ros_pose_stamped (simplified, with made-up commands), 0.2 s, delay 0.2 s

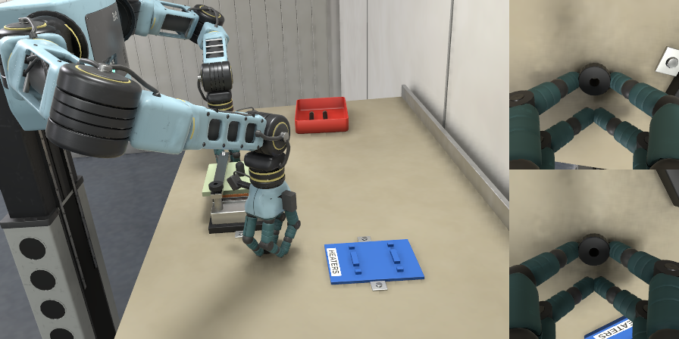R 418 -242 17, 0 0 -100, 61 79 0, 22, tips 19 -19 130, 19 19 131, -19 5 127, -19 -6 126. L 301 145 16, -1 0 -100, 24 -97 0, 22, tips 19 19 130, 19 -19 131, -19 -6 126, -19 6 126. Base. Camera 459 -1001 530, -7 90 -42, 99 4 -9
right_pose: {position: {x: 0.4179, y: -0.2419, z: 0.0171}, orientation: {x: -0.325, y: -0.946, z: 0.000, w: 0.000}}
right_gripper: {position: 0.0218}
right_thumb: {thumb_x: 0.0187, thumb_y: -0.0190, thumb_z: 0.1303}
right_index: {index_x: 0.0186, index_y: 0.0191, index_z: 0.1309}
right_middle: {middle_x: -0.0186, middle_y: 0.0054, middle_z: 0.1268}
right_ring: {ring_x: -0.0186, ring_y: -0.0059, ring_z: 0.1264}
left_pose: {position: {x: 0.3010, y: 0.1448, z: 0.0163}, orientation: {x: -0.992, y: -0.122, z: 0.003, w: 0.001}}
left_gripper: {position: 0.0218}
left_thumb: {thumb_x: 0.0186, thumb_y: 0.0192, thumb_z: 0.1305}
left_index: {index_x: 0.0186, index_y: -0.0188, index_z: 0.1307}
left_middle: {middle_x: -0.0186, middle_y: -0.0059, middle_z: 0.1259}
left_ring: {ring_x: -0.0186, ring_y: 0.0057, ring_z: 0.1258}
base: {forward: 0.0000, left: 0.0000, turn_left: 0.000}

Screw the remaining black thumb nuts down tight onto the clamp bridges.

right_pose: {position: {x: 0.4177, y: -0.2393, z: 0.0471}, orientation: {x: -0.300, y: -0.954, z: -0.001, w: 0.001}}
right_gripper: {position: 0.0069}
right_thumb: {thumb_x: 0.0187, thumb_y: -0.0029, thumb_z: 0.1246}
right_index: {index_x: 0.0186, index_y: -0.0062, index_z: 0.1197}
right_middle: {middle_x: -0.0186, middle_y: -0.0052, middle_z: 0.1215}
right_ring: {ring_x: -0.0186, ring_y: 0.0050, ring_z: 0.1214}
left_pose: {position: {x: 0.3010, y: 0.1437, z: 0.0501}, orientation: {x: -0.991, y: -0.133, z: 0.003, w: 0.001}}
left_gripper: {position: 0.0072}
left_thumb: {thumb_x: 0.0186, thumb_y: 0.0035, thumb_z: 0.1251}
left_index: {index_x: 0.0186, index_y: 0.0055, index_z: 0.1203}
left_middle: {middle_x: -0.0186, middle_y: 0.0037, middle_z: 0.1209}
left_ring: {ring_x: -0.0186, ring_y: -0.0041, ring_z: 0.1209}
